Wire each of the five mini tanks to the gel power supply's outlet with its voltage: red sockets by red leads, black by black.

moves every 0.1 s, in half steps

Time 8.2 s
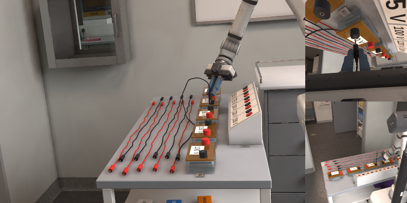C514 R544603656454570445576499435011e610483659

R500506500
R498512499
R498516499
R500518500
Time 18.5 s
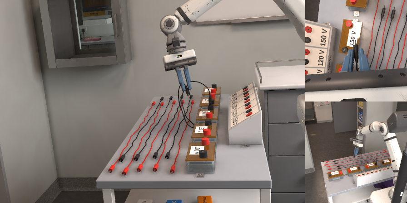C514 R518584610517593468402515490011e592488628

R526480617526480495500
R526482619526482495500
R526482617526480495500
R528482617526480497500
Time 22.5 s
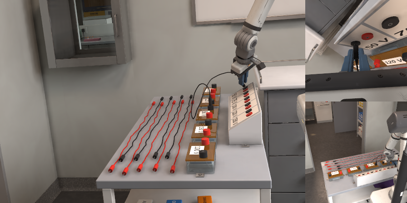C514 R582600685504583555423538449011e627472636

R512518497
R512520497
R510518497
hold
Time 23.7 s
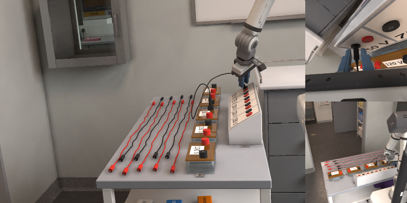C514 R583601684505584555423538449021e626472637

R499478488
R496454476498502499500
R489428459496506499500
R482418449491510498500
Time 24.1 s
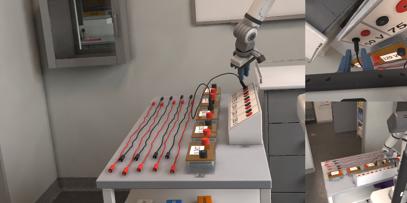C514 R581590679507585553422537450021e634470633

R471418438485514498500
R462426428481520497500
R450444416478522496500
R444464408476524496500
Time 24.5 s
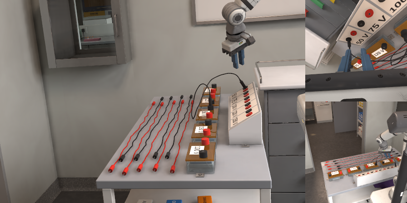C514 R575577665514590542417534456021e641469630

R440482402476524496500
R438494401477522498500
R435502400477522498500
R435506400475522501500
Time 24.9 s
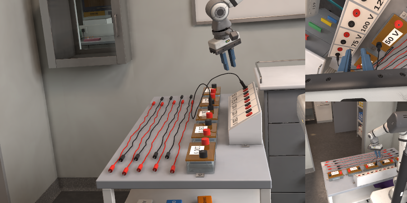C514 R561575642522595521410528466021e630471629

R435508400475520501500
R437508399477520500500
R435510400478520502500
R435510398478520502500
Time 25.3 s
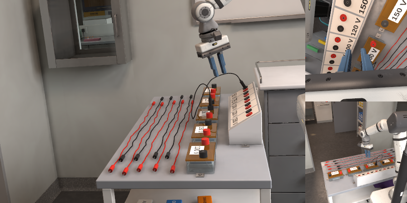C514 R548577621523597503406523475021e618475626

R435508400476520502500
R433508400476520504500
R433508400476520504500
R433508398476520504500
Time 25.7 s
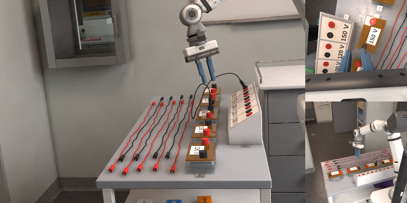C514 R537578602521597486403519483021e607479622

R431508401476520504500
R431508401477518506500
R431510401477518506500
R433514400477520508500
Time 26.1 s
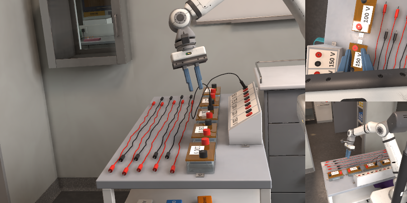C514 R521580579514593466401513494021e597485617

R434524402477520508500
R435534406477520508500
R437550414475518509500
R443566422476518511500
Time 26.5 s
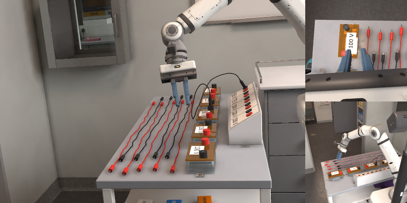C514 R509587559504587450400507505021e588493611

R451582433478518510500
R459592443480518510500
R465600454482514509500
R472600466486512510500
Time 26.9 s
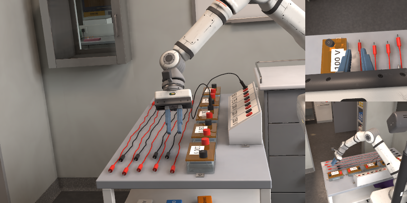C514 R501606548493579439401503515021e579503606

R482588480491508506500
R494570491
R498540499498502501500
hold
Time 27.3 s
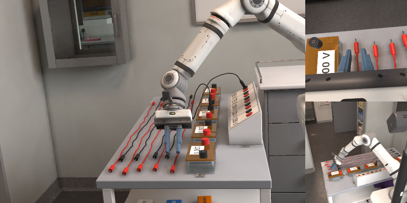C514 R499618546490577437402501518021e573511604

hold
hold
R498514486
R496528476501498502500
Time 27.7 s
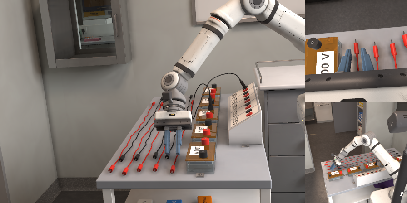C514 R499619544489577437402501518021e572512603

R497538474501496502500
R497538482
R500534492
R499524496
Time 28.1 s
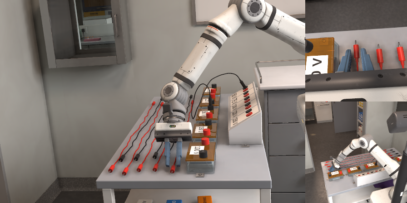C514 R499627541490577437401500516021e569518600

R500512500
hold
hold
R500500500500500500479
hold
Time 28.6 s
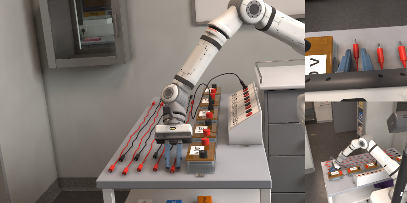C514 R498628541490577437401500516021e569519600

hold
hold
hold
hold
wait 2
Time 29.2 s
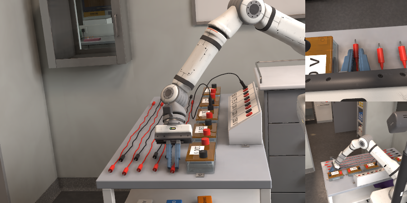C514 R498628541490577437401500516011e569519600

R501474504
R503448510504498499500
R508420523514494498500
R513408532524492496500
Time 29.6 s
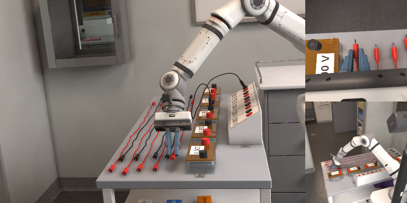C514 R499616544492581441401500514011e572513602

R515404539532490495500
R516410543536490494500
R519422549538488496500
R524434556538488496500
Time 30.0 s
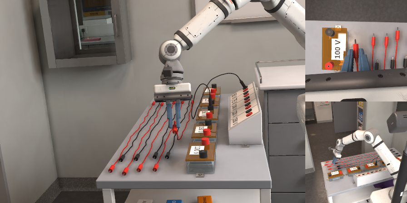C514 R502600552497592460400500507011e581502603

R528444563539488498500
R533454568539488498500
R539464574539488498500
R541472580537488498500
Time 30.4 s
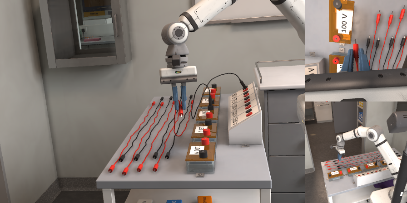C514 R509589568500599489400500498011e588494605

R544480585537488500500
R545484589540488502500
R548486591540488502500
R548488591538488502500
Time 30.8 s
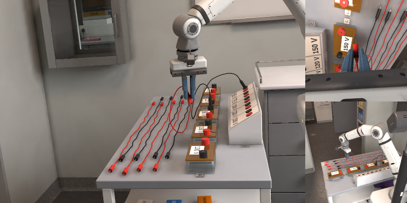C514 R518586587498599516401500489011e596488607

R548490593538488502500
R548488593538488504500
R548488591539488506500
R545490587539488506500
